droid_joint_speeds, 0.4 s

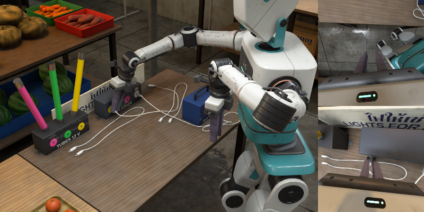R joints 81 34 -92 65 -102 63 -104, 664 -247 53, 33 5 -94, -63 -74 -26, 11. L joints 137 56 -113 140 119 -83 47, 271 200 231, 0 0 -100, -50 -86 0, 29. Torso joints 360. Base. Camera 486 1322 1068, -1 -84 -54, -100 2 0

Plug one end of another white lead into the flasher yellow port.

[0.00, -0.01, 0.00, -0.01, 0.00, 0.00, -0.01, 1.00, 0.00, 0.00, 0.00, 0.00, 0.00, 0.00, 0.00, 0.78, 0.000, 0.000, 0.000, 0.000]
